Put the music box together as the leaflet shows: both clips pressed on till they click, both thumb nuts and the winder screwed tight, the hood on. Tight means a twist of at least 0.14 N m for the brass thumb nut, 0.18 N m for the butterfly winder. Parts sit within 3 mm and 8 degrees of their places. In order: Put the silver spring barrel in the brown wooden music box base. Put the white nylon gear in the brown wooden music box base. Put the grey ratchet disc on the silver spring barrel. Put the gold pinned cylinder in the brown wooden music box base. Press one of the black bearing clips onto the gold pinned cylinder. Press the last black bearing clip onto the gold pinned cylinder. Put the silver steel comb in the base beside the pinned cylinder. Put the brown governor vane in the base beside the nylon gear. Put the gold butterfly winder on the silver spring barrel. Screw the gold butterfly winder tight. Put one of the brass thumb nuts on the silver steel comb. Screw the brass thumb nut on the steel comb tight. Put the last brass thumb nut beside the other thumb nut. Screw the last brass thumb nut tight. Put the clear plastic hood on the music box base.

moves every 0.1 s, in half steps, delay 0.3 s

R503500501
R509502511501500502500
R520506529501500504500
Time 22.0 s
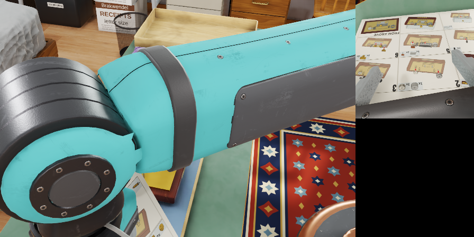C540 R484600292500600500463500407110

R538512556502500506500
R555518581504498509500
R563522599505498511500
R570524607505498513500
R566526611505498511500
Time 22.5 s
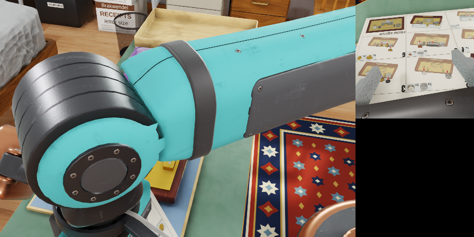C540 R488602298498600501463500407110

R564526612505498511500
R561526613503498512500
R558528614506498513500
R555526618506498513500
R550528618506500513500
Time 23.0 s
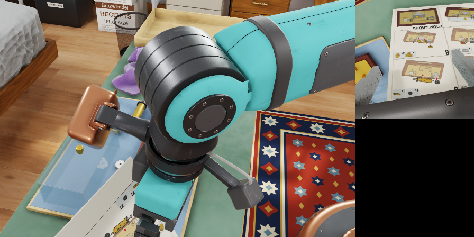C540 R502608322489599504464500407110

R548526619505500513500
R543528620505498513500
R540526622507498512500
R534528623507498512500
R530528626507500512500
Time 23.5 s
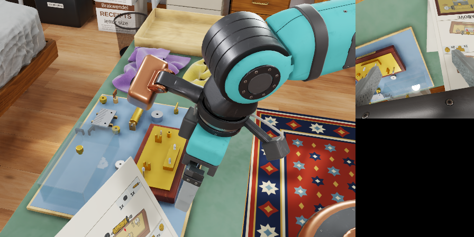C540 R513614348480598507465499406110

R527530625505500513500
R525530623504498511500
R523528620505498511500
R518526604506498510500
R514522581505500508500
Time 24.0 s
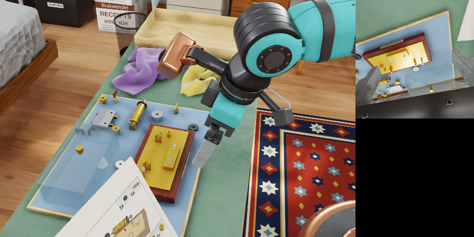C540 R520620375470595510466499406110

R508514549
R504508524
hold
hold
hold
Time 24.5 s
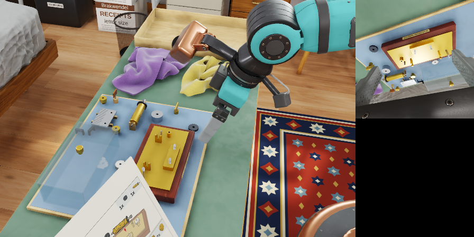C540 R523625394465593512467499405110

hold
R502500499
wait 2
R493508514
R482518531500502500483
R463532556
R451540577500504500473
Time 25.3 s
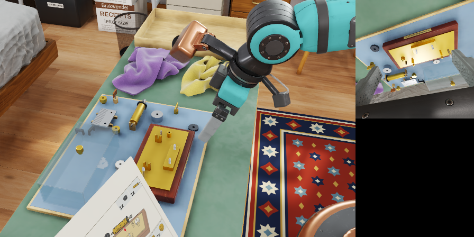C540 R523625394465593512467500405110

R443548590500504500500
R441550594501506502481
R441552594
R441552593501504502492
R442554594501504502500
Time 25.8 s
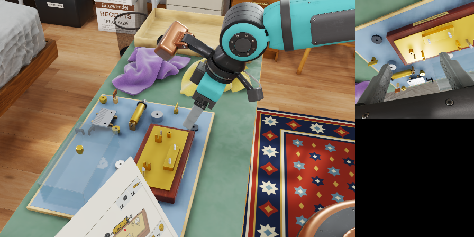C540 R513632409465593512465499406065

R443558591500504500500
R444560589501504502500
R448560581501504502500
R461554562
R475542539
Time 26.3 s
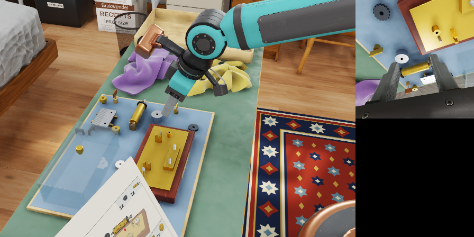C540 R500644429465593513462499407048

R489524519
hold
R501502502502502499500
R502502499
hold
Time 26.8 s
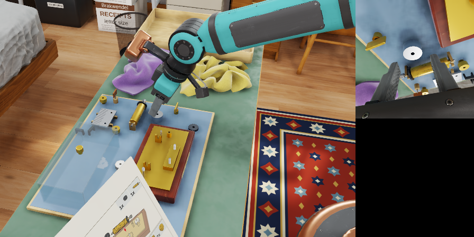C540 R492654440465593514461499408048

hold
R500510500
R498522501
R497532502
R496534501
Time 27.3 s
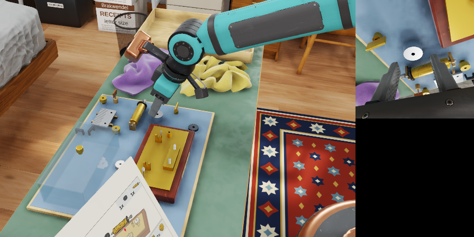C540 R492654440466593515460500408048

R496528501
R497522500
hold
hold
hold
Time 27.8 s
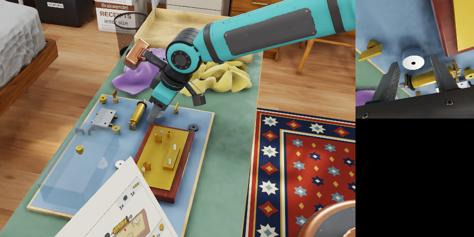C540 R491660441466593515460500408048

R503500500498500501478
hold
hold
hold
hold
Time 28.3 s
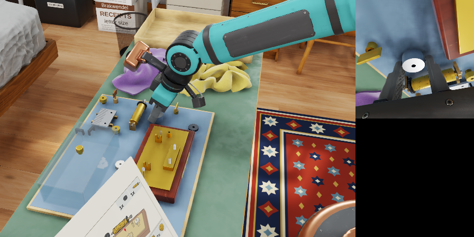C540 R491661441466593515460500408031

R500502500501500502494
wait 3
R500488497500500500500
R501472492500502500500
R499448470500514500500
R499432444500528500500
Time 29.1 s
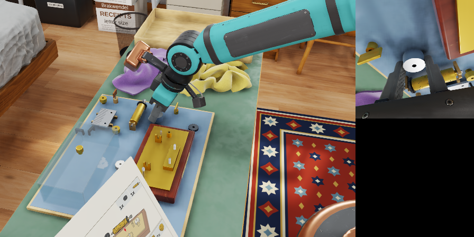C540 R491661441465593515460500408031

R496436423500540500500
R497450414501544499500
R496466411500546500500
R496476411500546500500
R495482411500546500500
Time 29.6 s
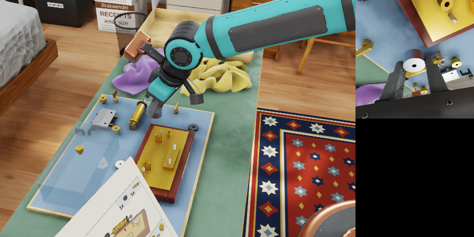C540 R491651433467593519448499415031

R495486411500546500500
R495488412500546500500
R496490412498546499500
R496494412498546499500
R496496412498546499500
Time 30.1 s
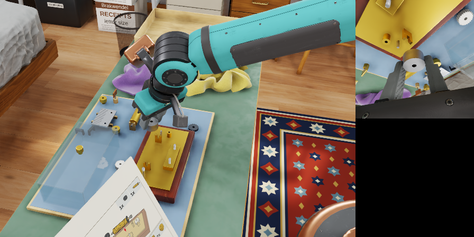C540 R489645413476592530421500438031

R498498414500546500500
R497502417500544500500
R497504432500536498500
R498508452498524498500
R500506474498514498500
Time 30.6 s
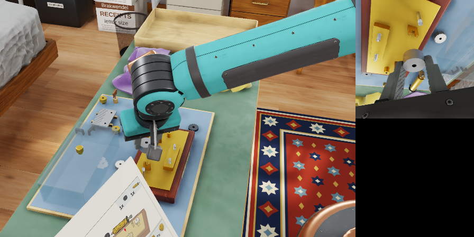C540 R488643394488592536405499470031

hold
hold
hold
hold
hold
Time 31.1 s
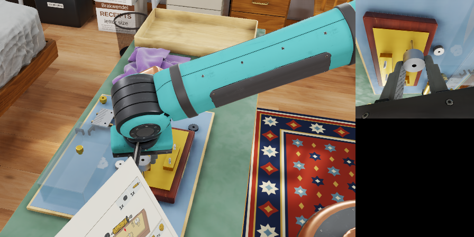C540 R487644383496593538401500488031

hold
R505498503
hold
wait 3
R500504500
R500508500
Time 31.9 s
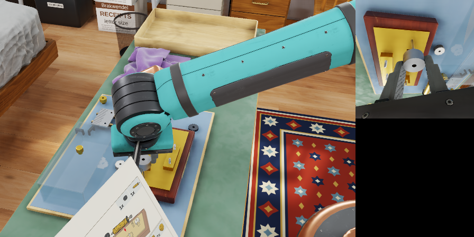C540 R488644384496593538401500488031

R500510500
R502510500
R502508500
R502508502
R502510502
R502512502
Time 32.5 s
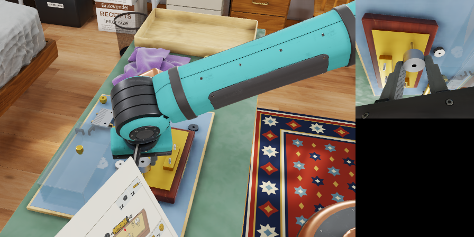C540 R487646383496593538401500488031

R502512500
R502512500
R502514500
R502514502
R502514502
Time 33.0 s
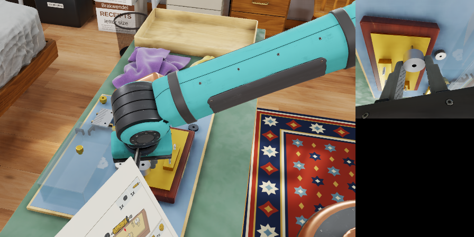C540 R487648383496593538401500488031

R502514502
R502514502
R502514502
R502514500
R502514500
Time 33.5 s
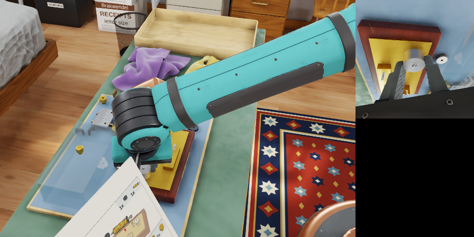C540 R487651383496593538401500488031

R502512500
hold
hold
R502500502
hold
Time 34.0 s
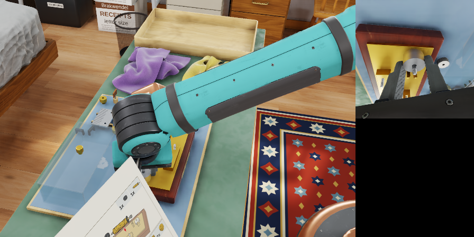C540 R487654383496593538401500488031

hold
hold
R502500500500500500510
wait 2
R502492502
R502480502
R497470507496490501500
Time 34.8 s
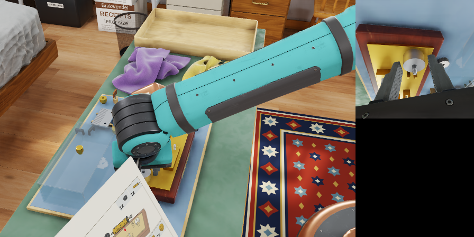C540 R487654383496593538401500488041

R492468511492478499500
R486474516488468500500
R481482518486462497500
R480490518486460496500
R479494521484460495500
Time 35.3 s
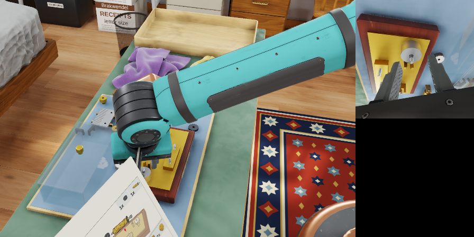C540 R486648385493594533403500478041

R479496519484460496500
R479498520485460495497
R480500519487458494500
R479504520488460493500
R479506519489460490500
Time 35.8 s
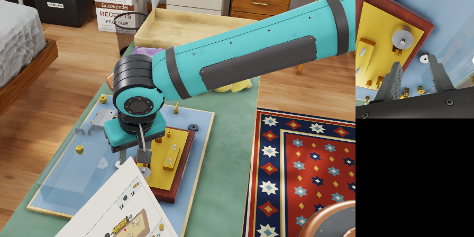C540 R481647388489597520412500452040

R480508521490460489500
R479510519490458490500
R480514520489460488500
R480520520490460487500
R482526518492462488500
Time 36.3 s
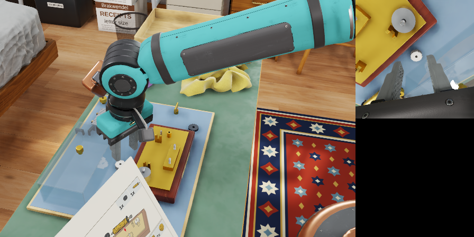C540 R476648393492599507435500424038

R485532513494470492500
R490534511496478493500
R496528505
hold
hold
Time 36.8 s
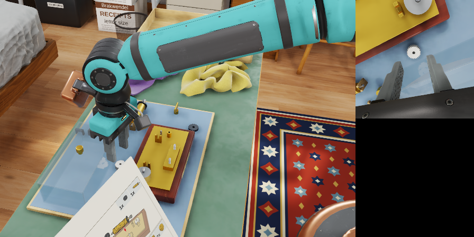C540 R472653396499600501455500410038

R503500501
hold
hold
R503508501
R503520501
R503530501
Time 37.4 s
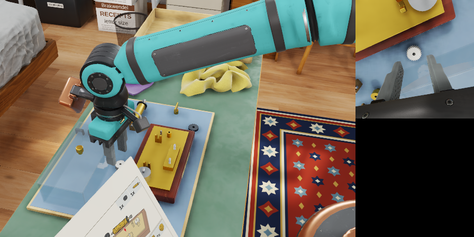C540 R471656397500600500458500409038

R502534499
R502530499
R502522499
R503514501
hold
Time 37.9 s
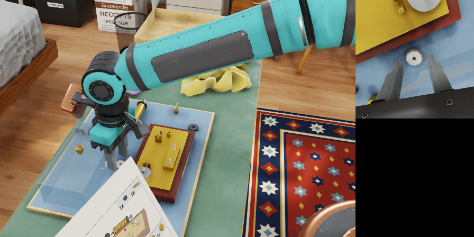C540 R471661397500600500458500409038

hold
hold
R503500501500500500481
hold
hold
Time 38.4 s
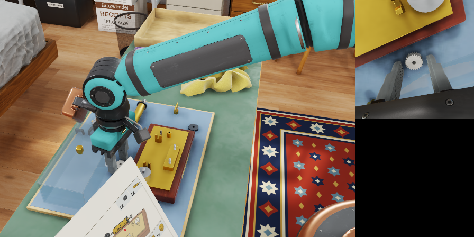C540 R471663397500600500458500409038

hold
hold
R502500499501500502494
hold
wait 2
R503488501
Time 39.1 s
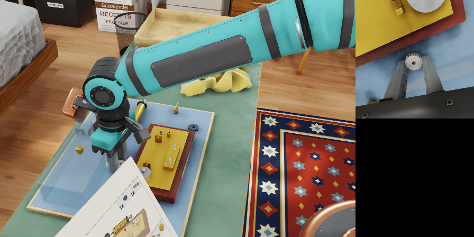C540 R471663397500600500458500409023

R507474501
R526446503500508500500
R549428506500518500500
R572426512500530500500
R586440523500538500500
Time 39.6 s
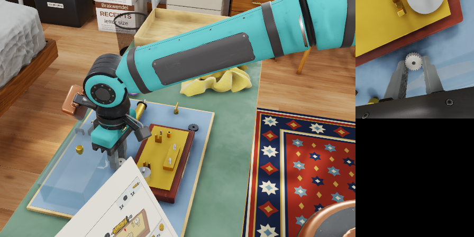C540 R472660397500600500458500409023

R585464539499542498500
R574478556499542498500
R556494573499542498500
R543506582500540500500
R528516571501530499500
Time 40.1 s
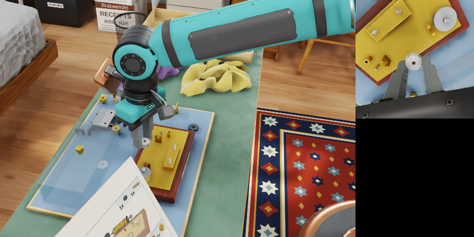C540 R488647402499600500437499423023

R517520553503520500500
R509516528503510500500
hold
hold
hold
